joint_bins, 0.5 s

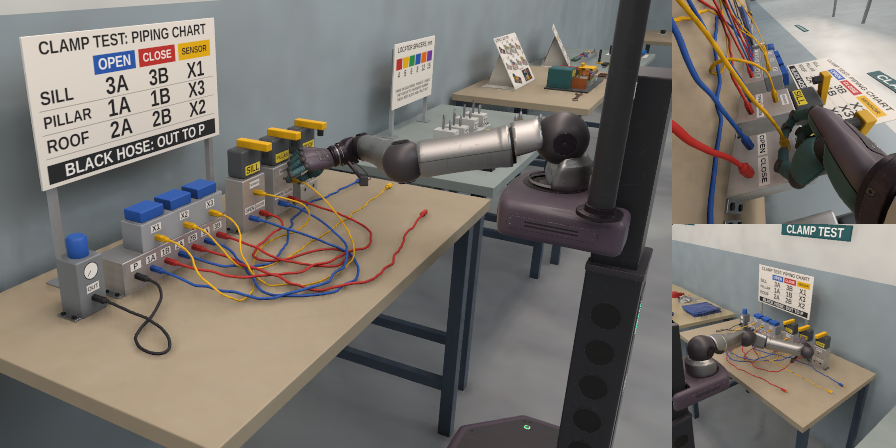R joints -19 103 -85 66 -3 -98 38, 761 24 94, 74 30 -60, 2 88 47, 2, tips 17 35 106, 23 58 108, 6 45 63, -10 43 56, -22 42 51. Torso joints 743. Base. Camera -215 1517 671, 45 -81 -37, -87 -49 2

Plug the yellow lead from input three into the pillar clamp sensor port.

127 128 128 131 128 126 128 0 128 128 128 128 128 128 128 128 128 128 128 128 128 128 128 128 128 128 128
